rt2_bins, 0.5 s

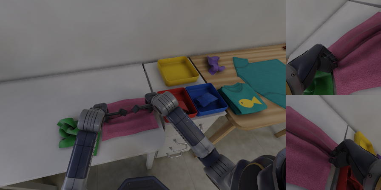R 480 -79 780, 2 0 -100, 99 16 2, 2, tips 16 33 125, 22 50 126, 1 50 126, -13 47 121, -27 49 110. L 443 139 779, 2 0 -100, -99 -16 -2, 2, tips 15 -34 125, 22 -51 126, 4 -51 126, -13 -47 122, -27 -49 110. Base. Head -6 52. Camera 107 -8 1370, 62 -6 -78, -10 -100 0

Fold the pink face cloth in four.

0 125 127 164 128 132 122 255 128 129 127 128 127 127 128 128 128 128 128 128 128 128 128 129 129 164 128 130 121 255 128 128 128 128 128 128 128 128 128 128 128 128 128 128 128 128 128 128 128 128
